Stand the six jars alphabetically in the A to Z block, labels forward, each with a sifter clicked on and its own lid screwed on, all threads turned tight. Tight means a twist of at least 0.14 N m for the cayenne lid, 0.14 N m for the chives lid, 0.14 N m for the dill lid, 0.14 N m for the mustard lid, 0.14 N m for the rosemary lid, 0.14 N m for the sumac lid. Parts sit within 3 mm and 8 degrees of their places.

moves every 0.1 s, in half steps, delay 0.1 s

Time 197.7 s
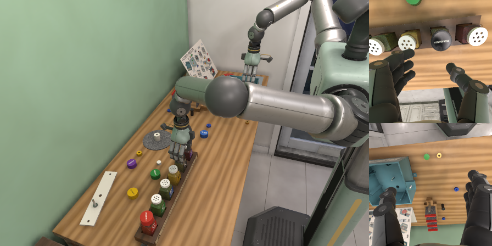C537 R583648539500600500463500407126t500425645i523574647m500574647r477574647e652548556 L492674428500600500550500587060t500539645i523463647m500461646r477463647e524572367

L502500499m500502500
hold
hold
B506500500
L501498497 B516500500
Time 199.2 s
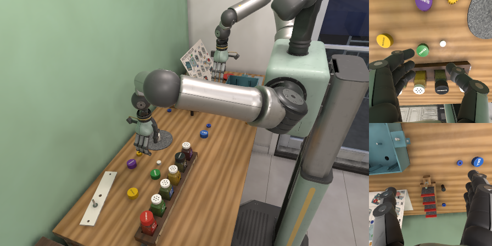C537 R543648555500600500463500407126t500425645i523574647m500574647r477574647e612548571 L452674443500600500549500587058t500539645i523463647m500463646r477463647e484572382

hold
hold
hold
hold
hold
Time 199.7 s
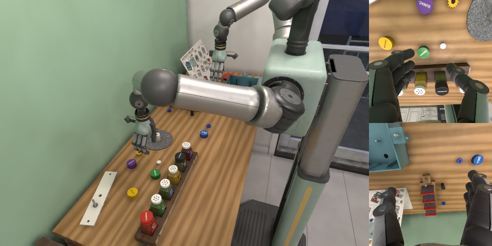C537 R544648555500600500463500407126t500425645i523574647m500574647r477574647e612548572 L453673443500600500549500587058t500539645i523463647m500463646r477463647e484571382

hold
hold
hold
hold
hold
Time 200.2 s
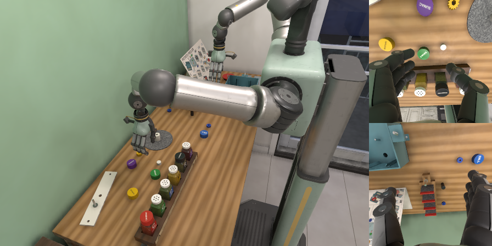C537 R543648555500600500463500407126t500425645i523574647m500574647r477574647e611548572 L452674443500600500549500587058t500539645i523463647m500463646r477463647e483572383

L504510494500496500500
L505528488500488500500
L511550477500478500500
L515570468500470500500
L520580463500468500500
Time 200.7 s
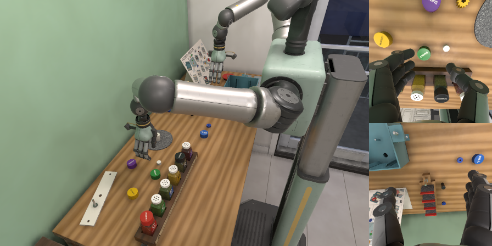C537 R542648555500600500463500407126t500425645i523574647m500574647r477574647e611548572 L454684439500600500535500594058t500539645i523463647m500463646r477463647e482578380

L519574466501468502500
L514556475501476502500
L508532485500486500500
L505516493500492500500
hold
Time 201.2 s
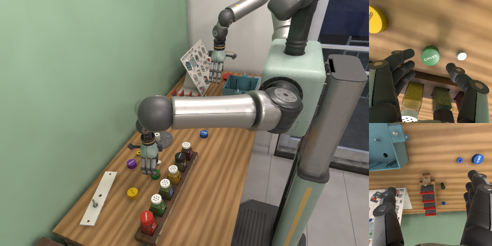C537 R542648555500600500463500407126t500425645i523574647m500574647r477574647e611548572 L456698433500600500517500599058t500539645i523463647m500463646r477463647e481587376

hold
hold
L502514499
L502532499
L502540499
L500536500e496536504
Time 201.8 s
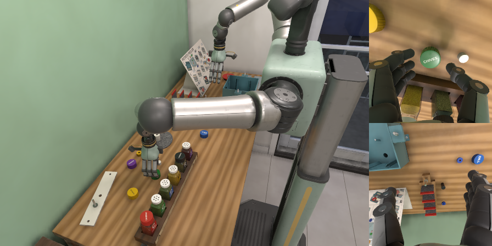C537 R543648555500600500463500407126t500425645i523574647m500574647r477574647e611548572 L457701433500600500516500599058t500539645i523463647m500463646r477463647e480589376

L502522499e497530495
L503506496
hold
hold
Lt500498500i500502500m500502500r500502500
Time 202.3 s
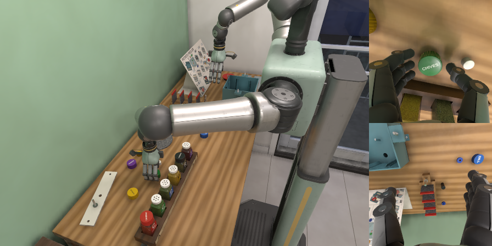C537 R543648555500600500463500407126t500425645i523574647m500574647r477574647e611548572 L457707433500600500517500599058t500539645i523463647m500463646r477463647e480594376

Lt500495500i500505500m500505500r500505500
Lt500492500i500509500m500508500r500509500
Lt500489500i500511500m500511500r500511500
Lt500488500i500512500m500512500r500512500
Lt500488500i500511500m500512500r500511500
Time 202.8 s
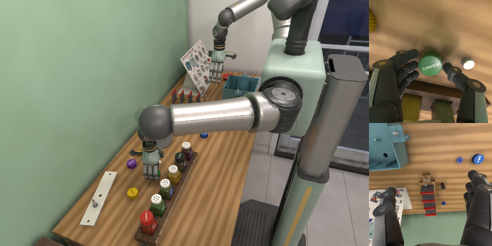C537 R542648555500600500463500407126t500425645i523574647m500574647r477574647e611548572 L457707433500600500516500599042t500530645i523474647m500471647r477474647e480594376

Lt500497499i500500499m500502499r500500499
Lt500494498i500499499m500505498r500499499
L501498497t500490496i500500499m500508497r500500499
L501482497i500502499
L501460497502498499500t500488497i500505499m500512498r500505499
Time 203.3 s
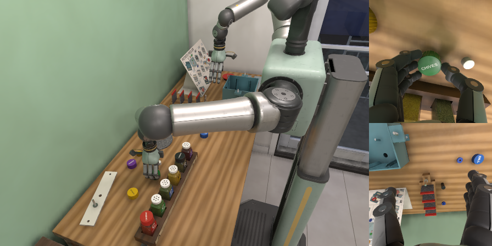C537 R542648555500600500463500407126t500425645i523574647m500574647r477574647e611548572 L456706433500600500517500599041t500528644i523477646m500469647r477477646e480594376

L502428495502486499500m500514497
L503398487500468500500
L506386477498440501500m500515497r500504499
L507392470498416501500t500489497e520458459
L507416465500402500500e522454464
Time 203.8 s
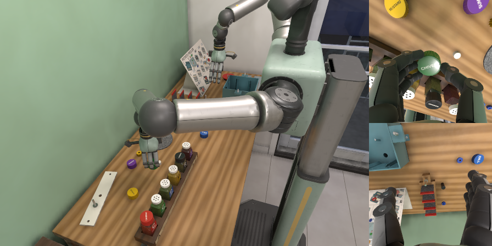C537 R543648555500600500463500407126t500425645i523574647m500574647r477574647e611548572 L457680429499600500473500596040t500527644i523480645m500469647r477479646e484582366

L508450462500398500500e519470470
L508478462499396498500e514490470
L508494462499394498500e512490476
L508500462498392501500e512498474
L508498462498392501500e512510470
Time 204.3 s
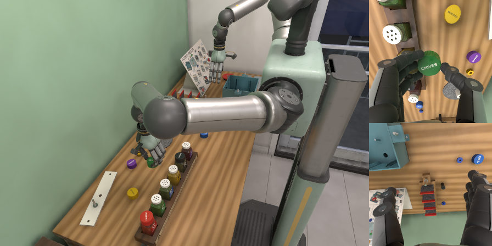C537 R542648555500600500463500407126t500425645i523574647m500574647r477574647e611548572 L459673420500600500408500540040t500527644i523480645m500469647r477479646e488577358

L511498463500396500500e512516470
L510498462500394500500e513510469
L508500462500392500500e514498475
L509500464498396501500e514502475
L509498464498394501500e515508472
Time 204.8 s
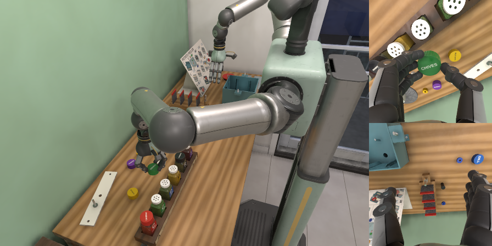C537 R542648555500600500463500407126t500425645i523574647m500574647r477574647e611548572 L461673409500600500423500436040t500527644i523480645m500469647r477479646e493579347

L511498463500394500500e517510471
L510498462500394500500
L510500462500394500500
L509498464500396500500e517510476
L508498462499394498500e517498480
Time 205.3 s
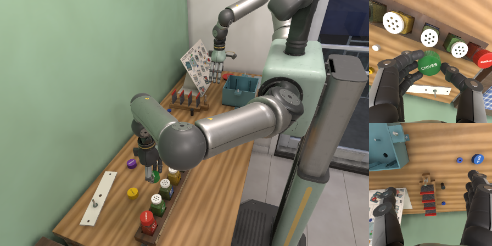C537 R542648555500600500463500407126t500425645i523574647m500574647r477574647e611548572 L463673399500600500513501401040t500527644i523480645m500469647r477479646e499583338

L509498464498394501500e517500480
L509500464498392501500e518508478
L509498464500394500500e520512474
L509498464500396500500e520514477
L509498464498398501500e520514477
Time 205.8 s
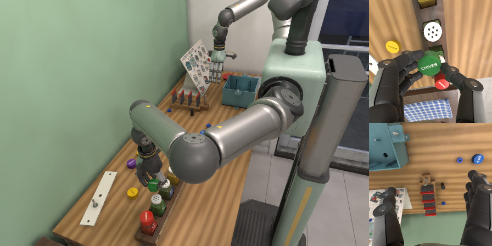C537 R542648555500600500463500407126t500425645i523574647m500574647r477574647e611548572 L465673390500600501586500448040t500527644i523480645m500469647r477479646e504584332

L509502469498406501500e520514477
L506510477500432500500e512512487
L506518486500456500500
L504514494500478500500
hold
